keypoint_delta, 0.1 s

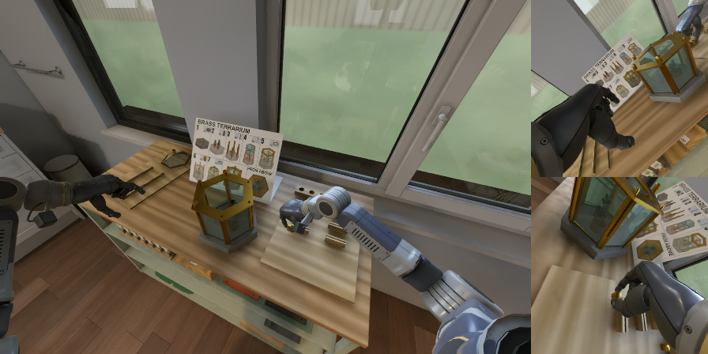R 83 590 412, -1 100 0, -72 -1 70, 4, tips 15 32 124, 16 58 125, 7 44 66, -9 41 58, -21 40 53. L -411 448 399, 22 94 26, -60 34 -73, 51, tips 15 -2 124, 15 -92 125, 6 -44 74, -10 -40 66, -21 -39 60. Base. Camera 650, 0 66 76, 100 0 0

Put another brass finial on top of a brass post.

R493458499496500503503500496t501509498i501491497m500500498r500500499l500500499 L500500500497502497502499503t500500500i500500500m500500500r500500500l500500500 B500500500
